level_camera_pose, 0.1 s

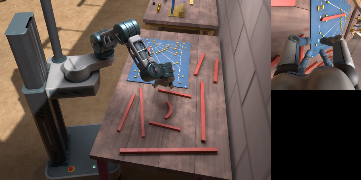R 155 889 1102, 8 72 69, 76 -49 42, 43, tips 0 -31 157, 31 0 157, 0 31 157, -31 0 157. Base. Camera 980, 0 66 75, 100 0 0
R539722526508572569576451542043t500500500i500500500m500500500r500500500 B500500500

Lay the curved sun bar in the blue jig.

R542723512509572569577451541043t500501500r501500500
